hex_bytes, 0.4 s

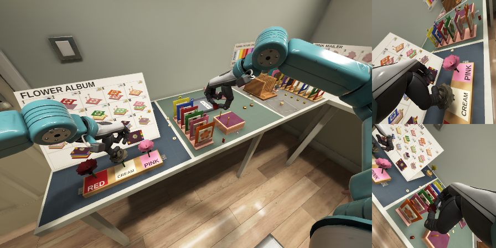R 108 258 407, 0 100 1, -65 0 76, 10, tips 17 28 106, 18 63 108, 6 44 71. L -224 359 301, 1 100 1, -25 1 -97, 7, tips 17 -32 103, 18 -64 108, 6 -43 74. Base. Head -28 40. Camera 461, 0 64 77, 100 0 0

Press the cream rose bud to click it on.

800800800800800800E8B8008008008008008008008008008097FD6AC800800800E1A80B81781F800800800800800800800800800800800
